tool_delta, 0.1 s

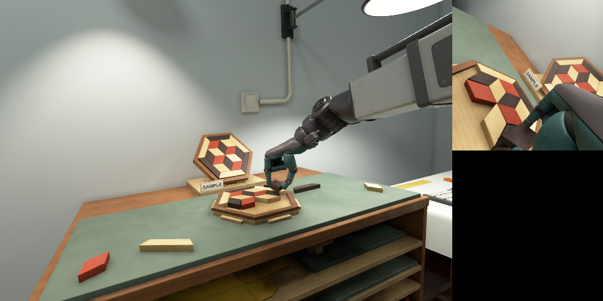R 128 179 634, -12 99 10, -81 -16 57, 12, tips 15 22 122, 16 67 123, 7 32 71, -8 28 65, -17 31 57. Base. Camera 1077, -1 13 99, 100 6 0

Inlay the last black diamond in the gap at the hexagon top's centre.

R548502501496507469488t500510498i500490498m500500500r500501499l501501501 B500500500
